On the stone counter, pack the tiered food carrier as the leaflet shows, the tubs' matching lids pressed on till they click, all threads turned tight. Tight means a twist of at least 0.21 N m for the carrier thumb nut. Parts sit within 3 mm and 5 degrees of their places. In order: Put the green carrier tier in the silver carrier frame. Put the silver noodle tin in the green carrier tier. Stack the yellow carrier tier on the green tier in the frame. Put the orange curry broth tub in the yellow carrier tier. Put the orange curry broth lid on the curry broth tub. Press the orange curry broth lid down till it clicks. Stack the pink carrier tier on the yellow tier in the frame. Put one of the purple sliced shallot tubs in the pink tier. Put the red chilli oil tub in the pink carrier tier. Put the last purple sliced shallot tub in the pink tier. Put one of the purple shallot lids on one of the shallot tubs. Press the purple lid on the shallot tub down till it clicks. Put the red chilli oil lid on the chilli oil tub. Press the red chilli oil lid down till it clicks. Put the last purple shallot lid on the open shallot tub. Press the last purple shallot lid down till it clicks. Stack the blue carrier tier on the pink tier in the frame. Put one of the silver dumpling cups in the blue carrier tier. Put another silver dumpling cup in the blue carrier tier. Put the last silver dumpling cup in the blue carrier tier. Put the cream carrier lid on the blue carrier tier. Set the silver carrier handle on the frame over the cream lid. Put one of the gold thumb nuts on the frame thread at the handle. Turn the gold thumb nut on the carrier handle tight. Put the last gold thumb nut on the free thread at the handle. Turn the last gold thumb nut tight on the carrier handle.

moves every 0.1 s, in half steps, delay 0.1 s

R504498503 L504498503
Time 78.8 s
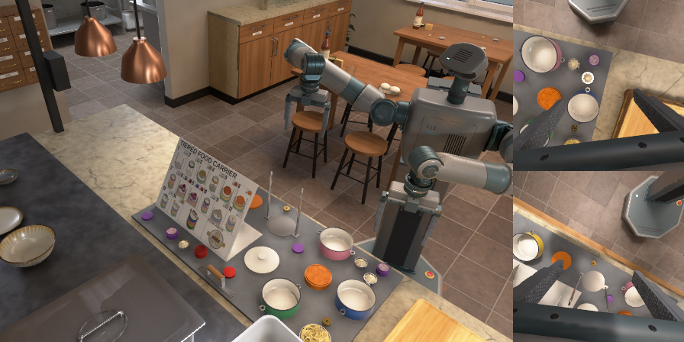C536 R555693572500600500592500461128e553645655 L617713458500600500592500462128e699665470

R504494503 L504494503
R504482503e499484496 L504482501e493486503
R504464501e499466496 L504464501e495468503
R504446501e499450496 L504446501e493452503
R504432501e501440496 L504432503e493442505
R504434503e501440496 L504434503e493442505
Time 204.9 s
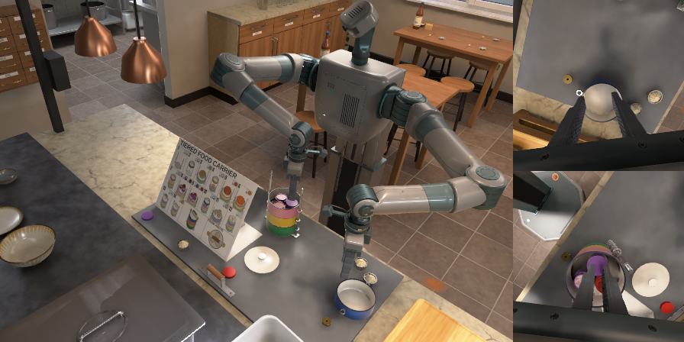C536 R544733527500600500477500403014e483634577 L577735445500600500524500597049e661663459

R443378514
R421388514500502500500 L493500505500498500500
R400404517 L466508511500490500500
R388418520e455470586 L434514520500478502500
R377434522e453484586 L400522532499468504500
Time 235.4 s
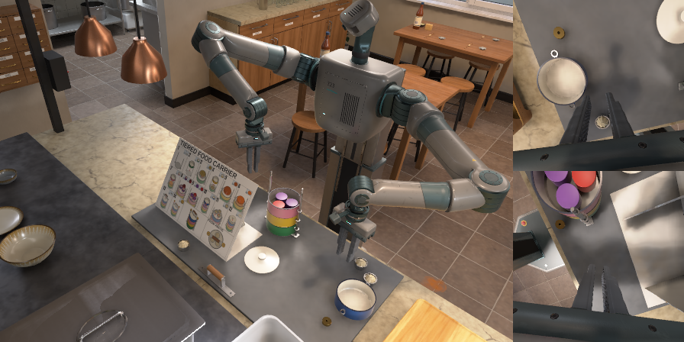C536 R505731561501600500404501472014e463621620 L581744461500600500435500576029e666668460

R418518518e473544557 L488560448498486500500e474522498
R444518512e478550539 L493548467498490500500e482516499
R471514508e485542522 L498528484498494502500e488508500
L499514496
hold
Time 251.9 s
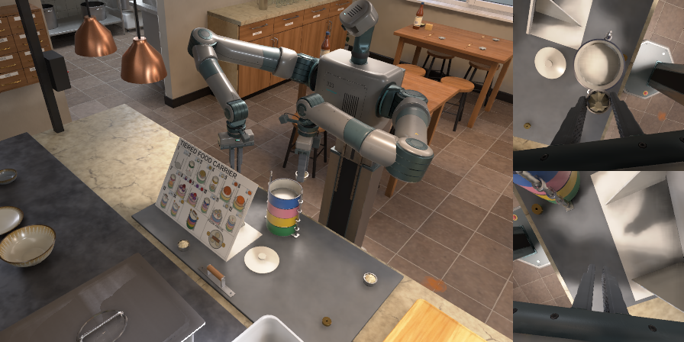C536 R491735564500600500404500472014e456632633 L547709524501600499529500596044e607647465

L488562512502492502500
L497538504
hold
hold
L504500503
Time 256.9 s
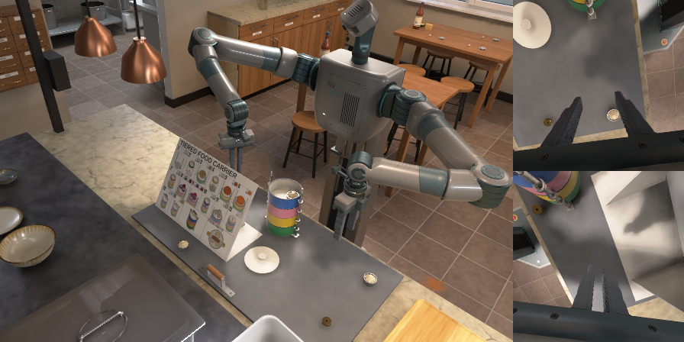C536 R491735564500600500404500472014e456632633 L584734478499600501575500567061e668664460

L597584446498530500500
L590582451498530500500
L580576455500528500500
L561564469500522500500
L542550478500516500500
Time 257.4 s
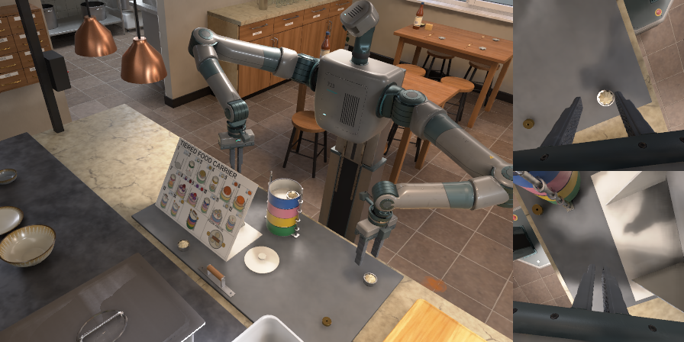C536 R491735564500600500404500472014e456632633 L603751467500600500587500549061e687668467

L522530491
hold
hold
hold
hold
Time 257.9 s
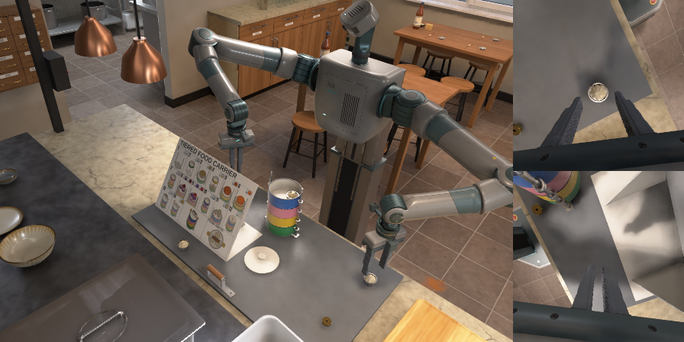C536 R491735564500600500404500472014e456632633 L608758464500600500590500543061e691669469

hold
hold
L497496504
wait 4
L500520502
L500544502
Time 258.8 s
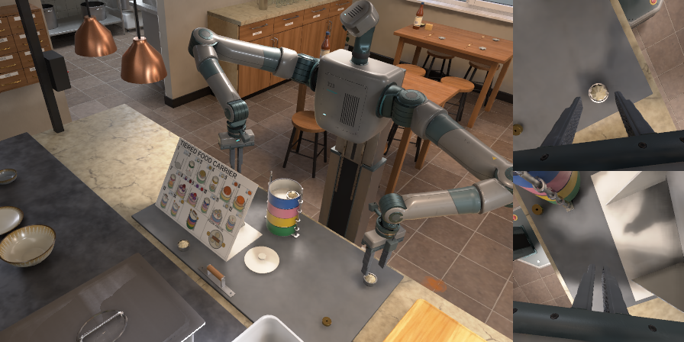C536 R491735564500600500404500472014e456632633 L608758464500600500590500543061e691669468

L502560502
L502562502
L501552504
L500538502498500500500
L499522504
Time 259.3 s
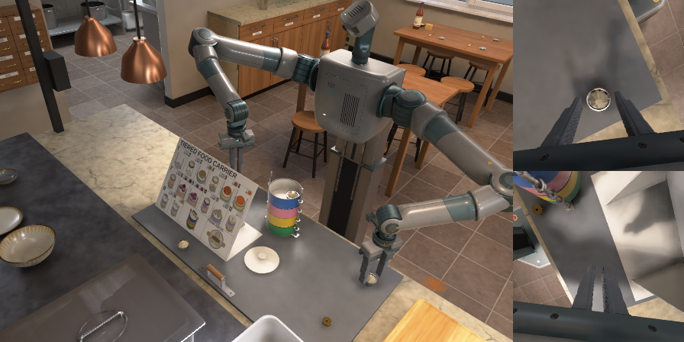C536 R491735564500600500404500472014e456632633 L608769464500600500590500543061e689673468

hold
hold
hold
L502498502500500500481
hold
hold
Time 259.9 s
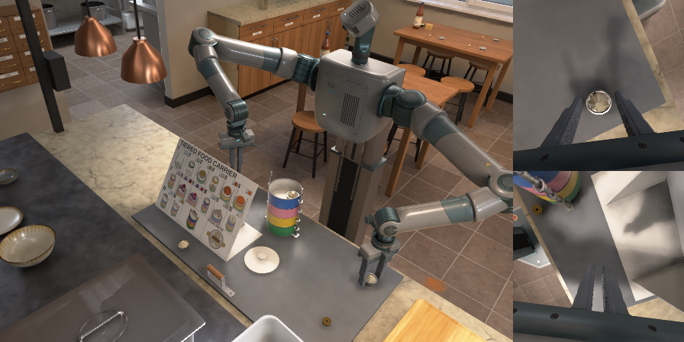C536 R491735564500600500404500472014e456632633 L608772464500600500590500543049e688674468

L500498502500500500497
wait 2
L497470510
L489440521500502500500
L475412543500504500500e491474493
L462400567e474474486
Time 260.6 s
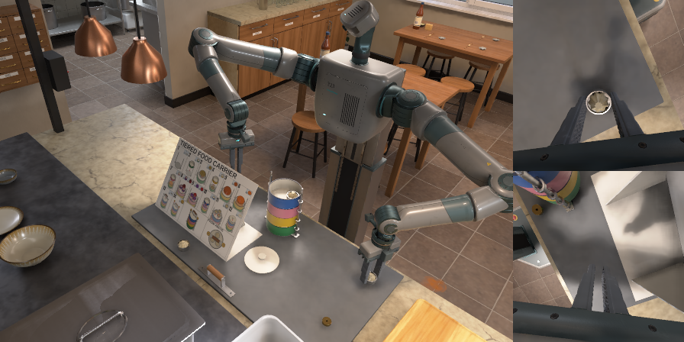C536 R491735564500600500404500472014e456632633 L608768465500600500590500543044e688673468

L448402587500504500500e455478479
L441406596500506500500e437482474
L436414602500506500500e422482470
L434418603500506500500
L432422605
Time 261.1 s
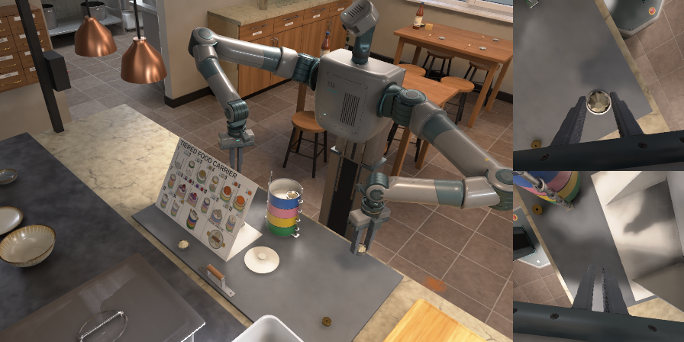C536 R491735564500600500404500472014e456632633 L597749481500600500592500540044e680668464

L429424607500506500500
L427428608
L425430608500506498500
L423434608502506498500e342470490
L421436606502506500500e340462500
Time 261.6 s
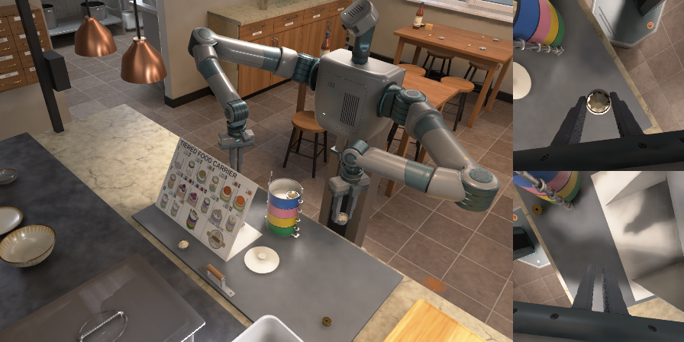C536 R491735564500600500404500472014e456631633 L583734502500600499593500537044e655665458

L417438605502506500500
L416442605
L410446602500504500500
L404450599500506500500
L397458594
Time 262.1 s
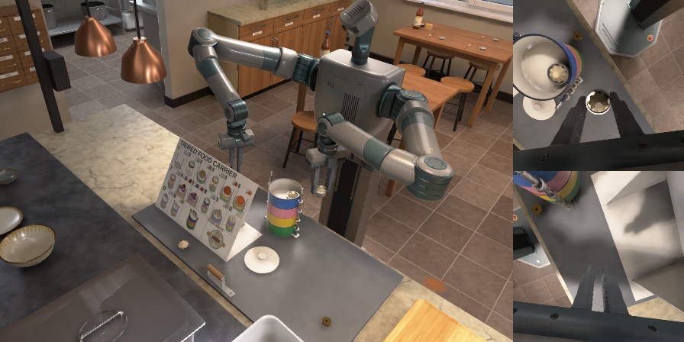C536 R491735564500600500404500472014e456632633 L565722523501600499594500533044e621657460

L390468585500506500500e360474556
L388488560
L392506532502504502500
L416518506502504502500
L443524489
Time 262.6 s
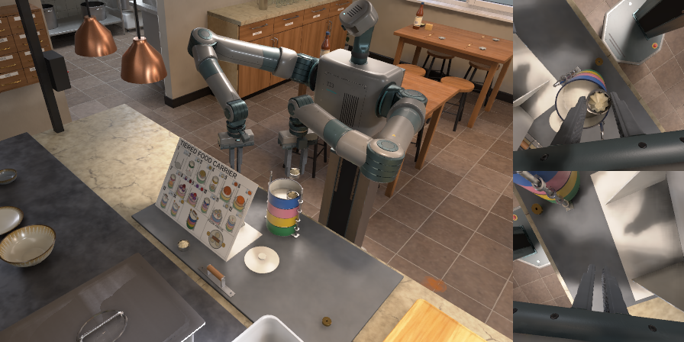C536 R491735564500600500404500472014e456632633 L542716539501600499595499530044e593653472

L472518486
hold
hold
hold
hold
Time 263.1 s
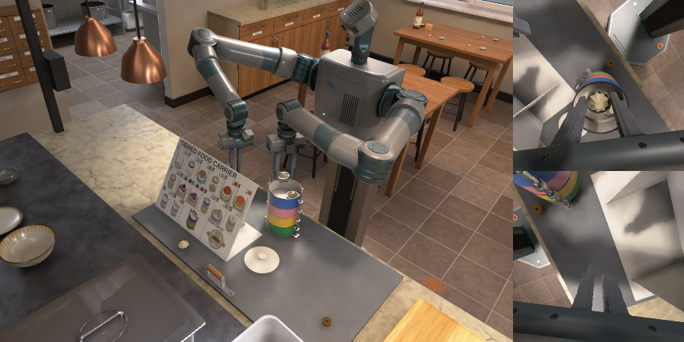C536 R491735564500600500404500472014e456632633 L535720537501600500596499528044e590656473

hold
L502498498
L502500498
L504512499
L504526499
L504542499
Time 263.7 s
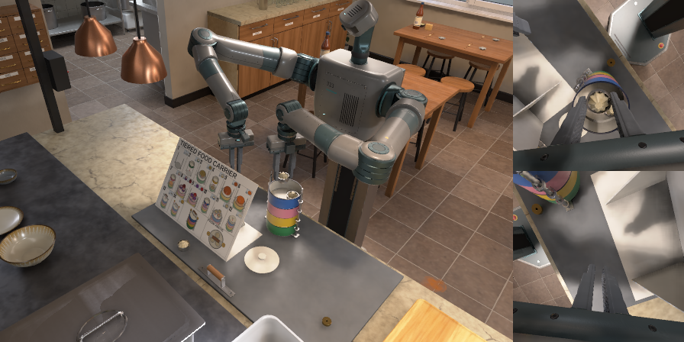C536 R491735564500600500404500472014e456632633 L535721537500600500596500528044e590656473

L504552499
L504558499
L504554501500502502500
L502544500
L504534501
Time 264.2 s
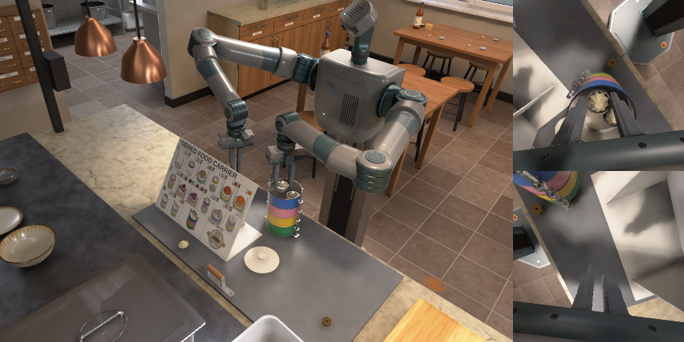C536 R491735564500600500404500472014e456632633 L535732536500600500596500528044e590663473

L502522500
L502510500500500500505
hold
hold
hold
hold
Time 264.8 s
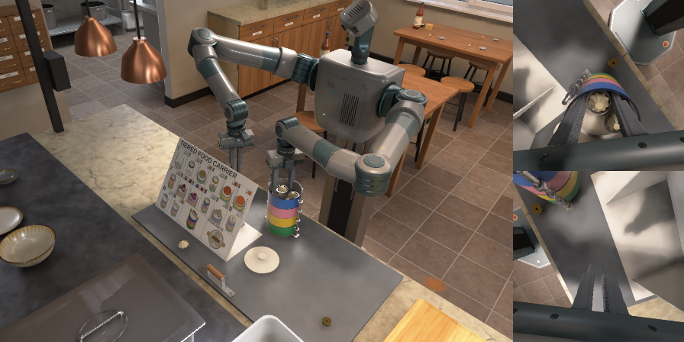C536 R491735564500600500404500472014e456632633 L535736536500600500596500528049e591666473

hold
L504498501
L506498499
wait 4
R497470491498508500500 L504474501
R491440482498514500500 L502448500
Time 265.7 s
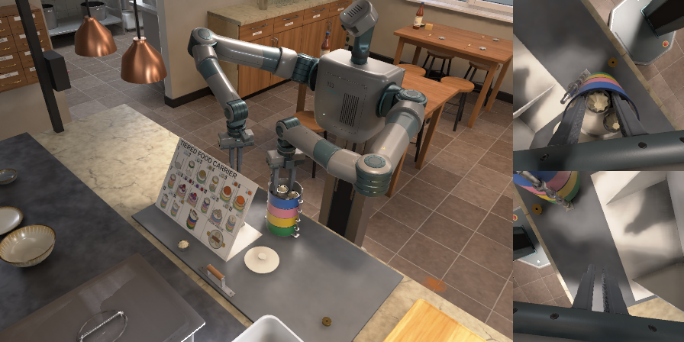C536 R491735564500600500404500472014e456632633 L535735536500600500596500528049e591666473

R484406469496522499500 L502428500
R481390463496526497500 L499428494
R480388461496528497500 L485442467
R478394458498528498500e517452496 L472460433
R474408458498528500500e518456489 L472472401
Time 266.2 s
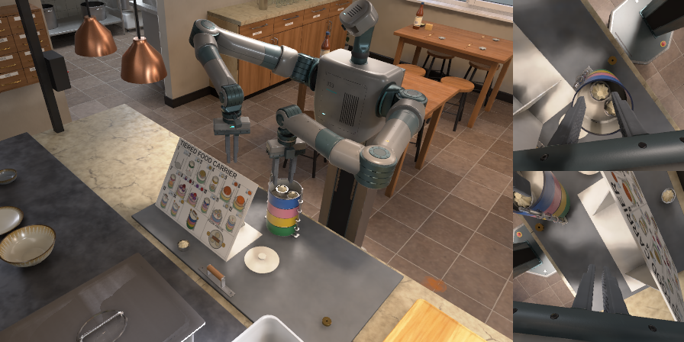C536 R487717558501600497401501488014e458624636 L534723534500600500596500528049e591659472

R473418453498526500500e517462482 L484478378
R467430449496526499500e513474478 L505478369
R462444442496526499514e513484468 L524478368
R452464432496528501500e511496453 L540480370
R443488423496528501519e509508441 L550482372
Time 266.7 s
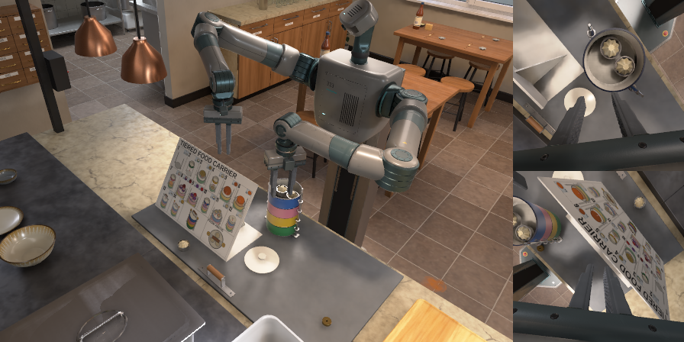C536 R480702547502600495400502507028e462617633 L532719509500600500596500528049e603656466

R441512420496526501500e506520434 L557484375
R445530425496524501511e504528432 L561486376
R452550432496522501500 L566488381
R455562437495520503512 L570490385
R459580439497520504500 L570494395e589496487
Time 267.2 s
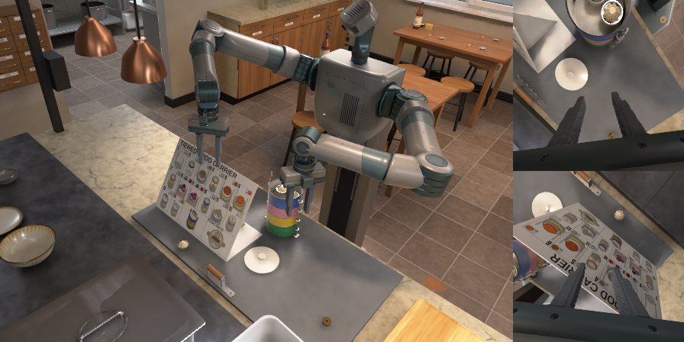C536 R468706532501600493403502525061e463620621 L544716483500600500596500528049e624655460

R459592437497520504500 L567500407
R459602437497522504500 L553508427
R457608435495522503500 L538514451
R457612435495522503500 L520512475
R457612437495520503500
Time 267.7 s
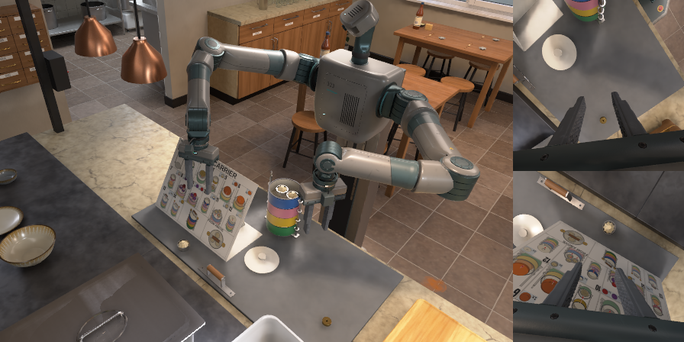C536 R459726518498600492408501539061e464632607 L555717466500600500596500528049e640656458

R459614439495520503500e524590419
R459612439495520505500 L502498502
R462606442495520505500
R466594446497518506500
R474574460497514504500
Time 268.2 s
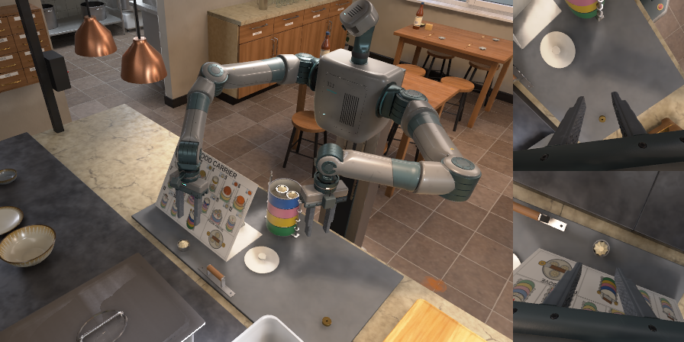C536 R451749505495599491415500552061e468650592 L556718465500600500596500528049e641656458

R480554471497510504500
R488530486
R495514495
hold
hold
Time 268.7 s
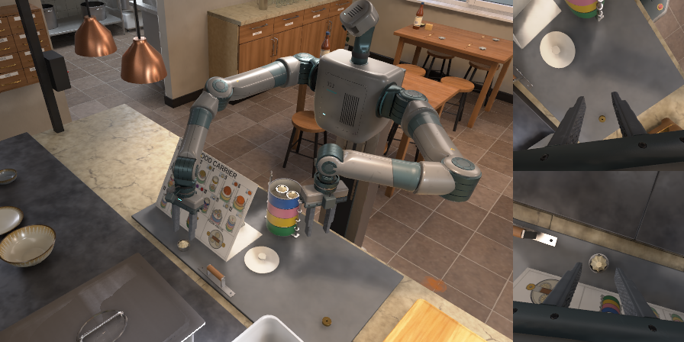C536 R447758500493599490418500557061e473660584 L556718465500600500596500528049e641656458

hold
hold
hold
L499498504
L497498506
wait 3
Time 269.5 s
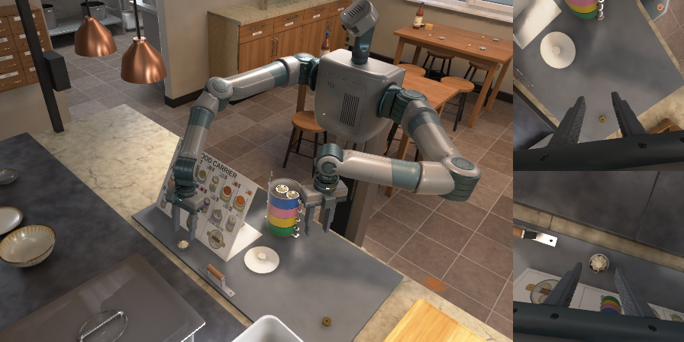C536 R447758499493599490418499557061e473660584 L556718466500600500596500528049e641656458

hold
R500520502
R498542500
R498560500500500498500
R496562497
R496550499
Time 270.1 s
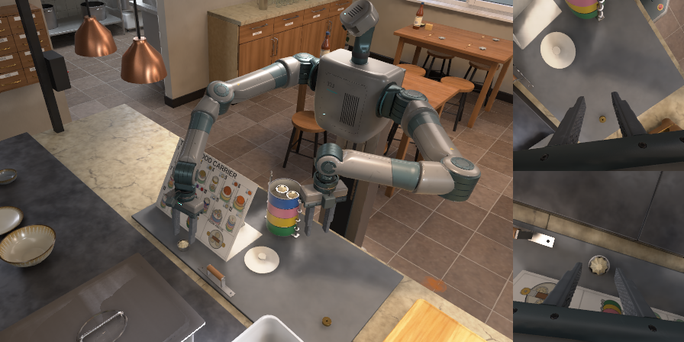C536 R447763499493599490418500557061e475665582 L556718466500600500596500528049e640656458

R498538500
R500520500
R500510502
hold
hold
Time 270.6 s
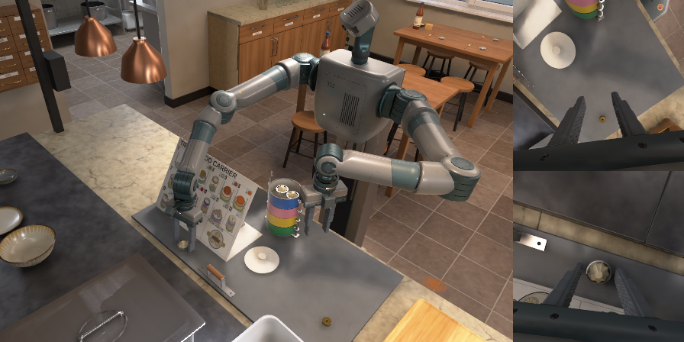C536 R446771498494599490418500557061e477672580 L556718466500600500596500528049e641656458

hold
R501498504500500500480
hold
hold
hold
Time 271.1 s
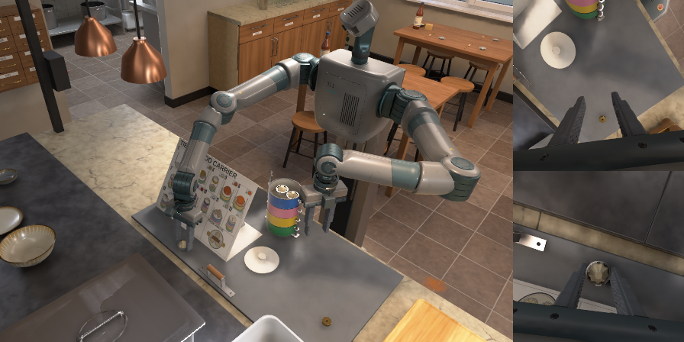C536 R446772498493599490418500557044e478672580 L556718466500600500596500528049e641656458

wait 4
R503496507
hold
hold
hold
R507470505500502500500
R513442508
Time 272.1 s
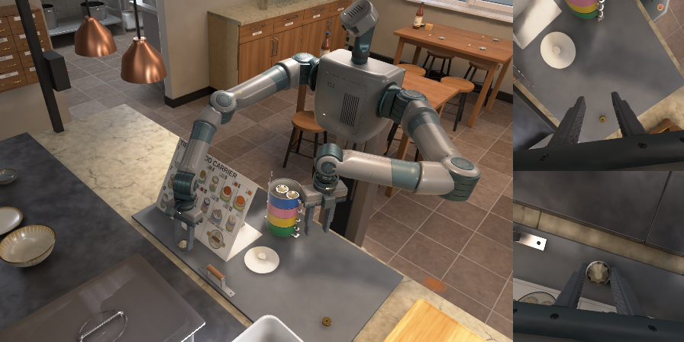C536 R447771499494599490418500557044e477672580 L556718466500600500596500528049e641656458

R530408513498504502500
R548390517
R566380520498504500500e477394529
R575378523500504500500e488392525
R579380524500506498500
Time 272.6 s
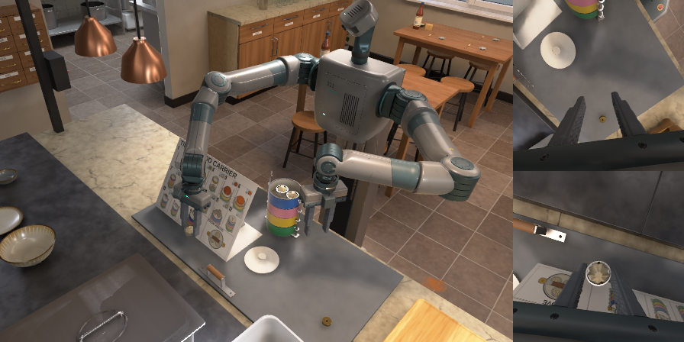C536 R454753501492599489419500559044e472656586 L556718466500600500596500528049e641656458

R583382525
R581382524500504498500
R583382525500504500500
R585382527502506500500
R587384525
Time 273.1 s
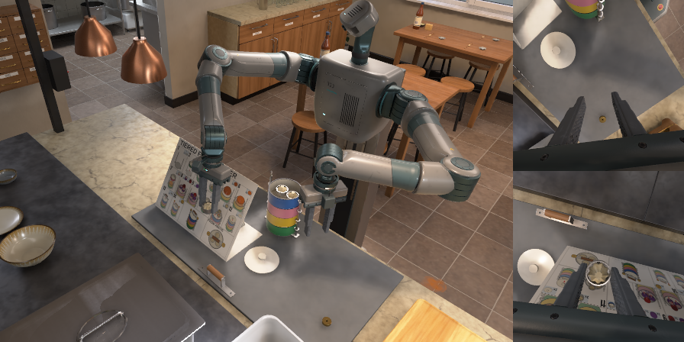C536 R471729505492599489421500561044e471634592 L556718466500600500596500528049e640656458

R587388525500504498500e525418512
R587392525500504498500
R585400529
R584410531500504500500
R584426531500504500500
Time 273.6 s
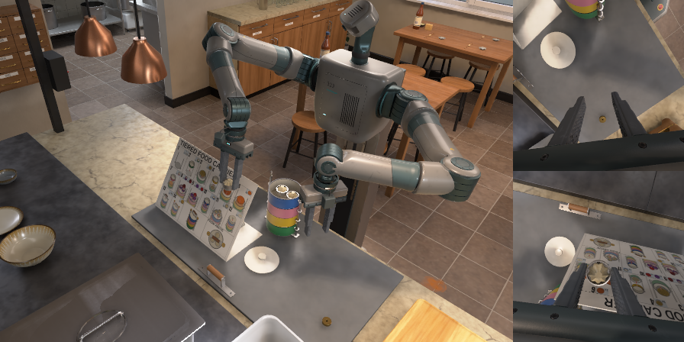C536 R488707510491599489423500564044e476616597 L556718466500600500596500528049e640656458

R586442533500504500500
R594464536502504498500
R601486539502504498500
R601510539502504498500
R595532539502504498500e526486476
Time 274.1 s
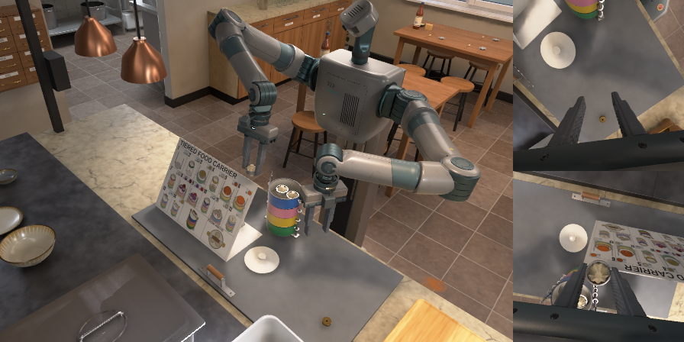C536 R507698516491599490425500566044e481605598 L556718466500600500596500528049e640656458

R590552534500504498500e525498465
R586568531500504498500e527508456
R581580526500504498500e526520447
R573584523502504498500e525528443
R558572517e522528449
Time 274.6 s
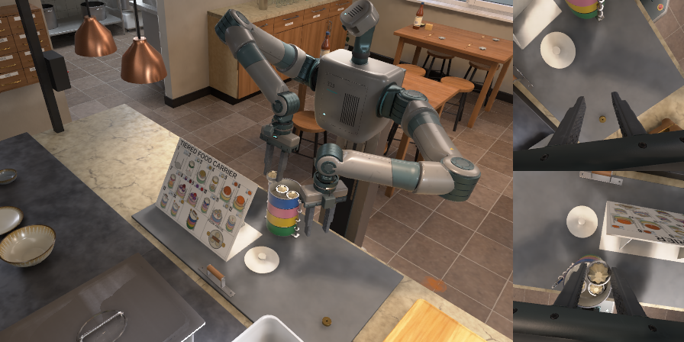C536 R526710522491599491427500568044e487603591 L556718466500600500596500528049e640656458

R542554514500502498500e516524462
R525530510
hold
hold
hold
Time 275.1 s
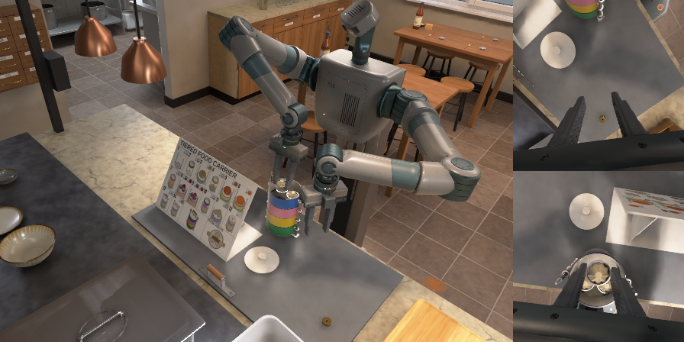C536 R533719524492599491428500569044e491606584 L556718466500600500596500528049e640656458

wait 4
R500498502
hold
hold
hold
R499512504
R497526504
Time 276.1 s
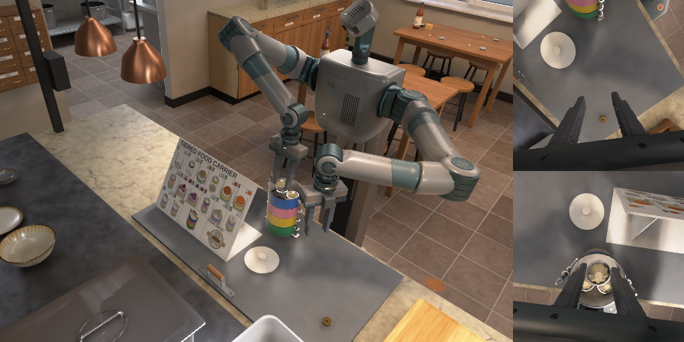C536 R532719524492599491428500569044e491607584 L556718466500600500596500528049e640656458

R497544506
R499556504
R501558504
R502556502
R500546502
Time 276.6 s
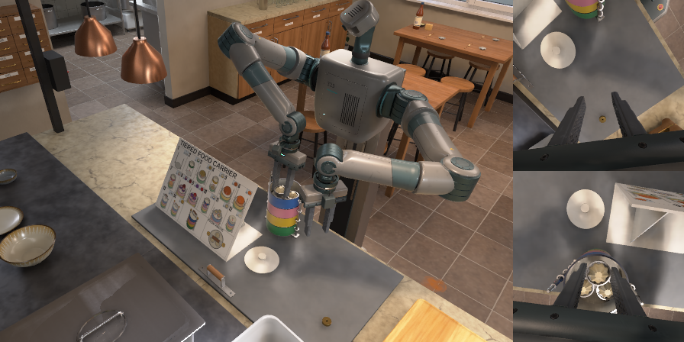C536 R532728524492599491428500569044e490612581 L556718465500600500596500528049e640656458

R500534502
R499522504
R499510504500500500505
hold
hold
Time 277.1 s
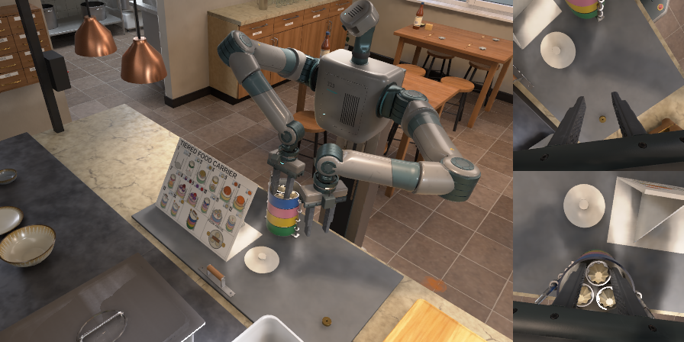C536 R532735524492599491428500569049e490616578 L556718466500600500596500528049e640656458

hold
R501472504e503482509
R499444504
R500424502
R496418501
R483416489
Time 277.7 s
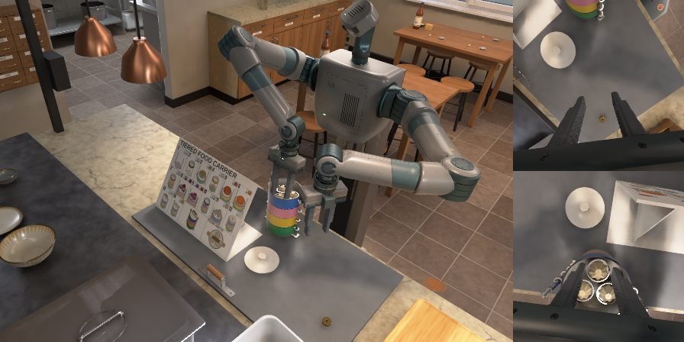C536 R532729524492599491428500569049e491612580 L556718465500600500596500528049e640656458

R463412478502500498500
R440408469503500496500
R422408468505500497500
R411420474503500496500
R408434482503500496500 L497500506
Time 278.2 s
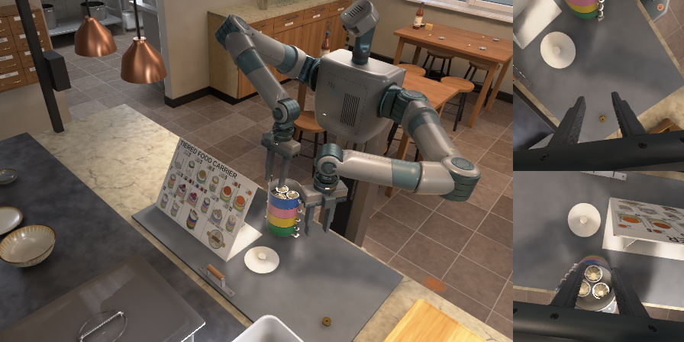C536 R524711519493600493428500569049e487607589 L556718465500600500596500528049e640656458

R406452492 L482516513500502500500
R405466498502500498500 L462534525500506500500
R400480505502500498500 L440556535500510500500
R395490511502500498500e467522529 L423570543500514500500
R390500518504500499500 L416580546500516500500
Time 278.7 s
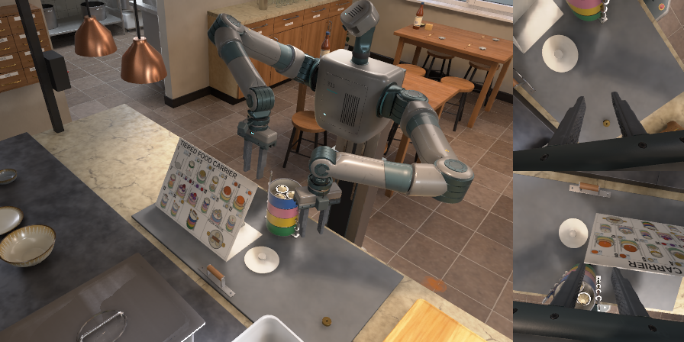C536 R505701516496600495428500569049e480609597 L551722468500600500597500525049e635658458

R388508522504500499500 L414584548498516500505
R383518527 L416586548498516502500
R380528533503500496500 L416586548498516502500
R377540538 L416586548500516502500
R379548540503500496500 L418586546500514500500
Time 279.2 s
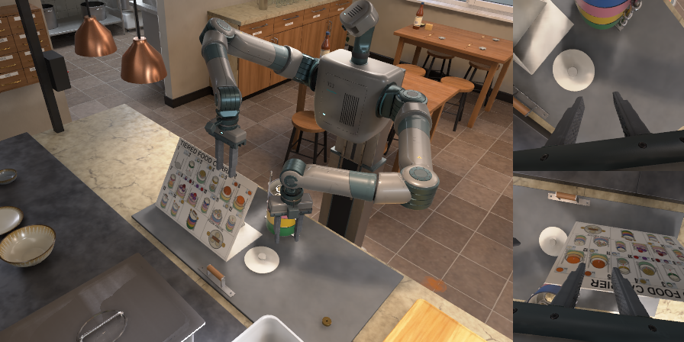C536 R481703520497600497428500569049e472615604 L533740477500600500599500514054e617668462

R389554540504500499500 L427580540500514502500
R404554536504500499500 L440572534500512502500
R431550528e483540506 L458558524500510502500
R457540520 L475544517
R478524511 L488526510500504502500
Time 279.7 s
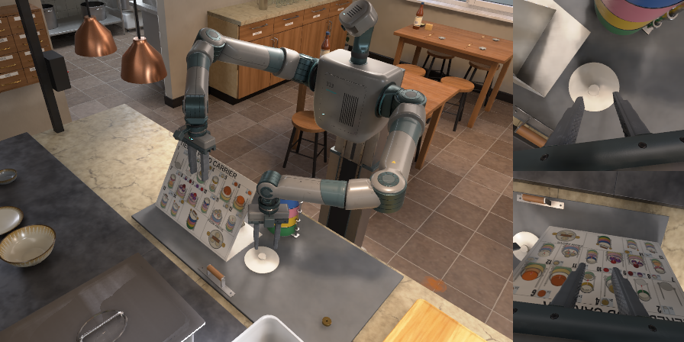C536 R459714527500600500428500569049e465625610 L519756485501600500600499505054e602677469

R493510505500500500500
L500502502
hold
hold
L502498500
hold
